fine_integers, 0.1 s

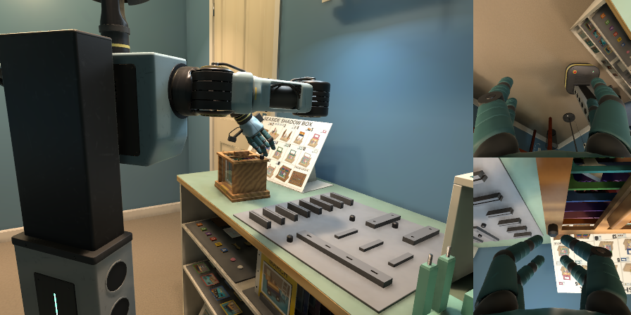R 506 -245 1003, 41 -46 -79, 75 66 0, 25, tips 19 -21 131, 19 21 131, -19 21 131, -19 -21 131. L 385 422 1132, 0 0 -100, 0 -100 0, 112, tips 19 66 131, 19 -66 131, -19 -66 131, -19 66 131. Base. Camera -537 -507 1203, 92 33 -21, 34 -94 2
50562,-24507,100297,10316,22917,-3496,2537,1860,-2102,13081,1857,2055,13093,-1857,2073,13121,-1857,-2051,13140,38518,42189,113222,31400,-6,-36,11170,1858,6607,13105,1857,-6614,13102,-1857,-6614,13101,-1857,6609,13104,0,0,0

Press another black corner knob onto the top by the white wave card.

49884,-26977,101954,11139,22805,-3419,2582,1860,-2111,13116,1857,2042,13099,-1857,2037,13109,-1857,-2036,13134,38507,42180,113228,31400,-7,-33,11170,1858,6608,13105,1857,-6614,13102,-1857,-6614,13101,-1857,6609,13104,1,2,2
